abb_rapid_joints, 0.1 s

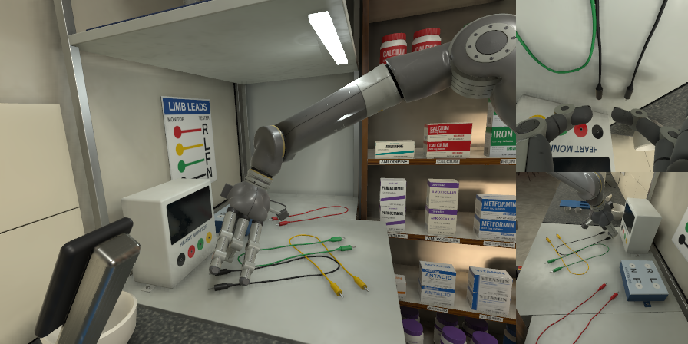R joints -11 36 33 85 -6 54 -155, 562 476 51, -2 50 -86, -99 13 10, 26, tips 0 -26 158, 30 125 157, 0 24 160, -30 125 157. Torso joints 641. Base. Camera -29 563 352, 94 -29 -19, -30 -95 -6
MoveAbsJ [-11.2,36.0,32.7,84.7,-5.6,54.4,-154.8], vmax, fine, tool0;
g_MoveTo 26.1;
Set_thumb [0.0,-25.7,157.9];
Set_index [30.3,124.9,156.6];
Set_middle [0.0,23.7,160.4];
Set_ring [-30.3,124.8,156.7];
Set_torso [641.3];
Set_base [0.0,0.0,0.0];

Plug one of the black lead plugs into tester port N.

MoveAbsJ [-11.2,36.4,32.7,84.9,-5.5,53.7,-154.6], vmax, fine, tool0;
g_MoveTo 25.9;
Set_thumb [0.0,-25.7,158.6];
Set_index [30.3,124.9,156.5];
Set_middle [0.0,23.7,160.6];
Set_ring [-30.3,124.4,156.7];
Set_base [-0.1,0.0,0.0];
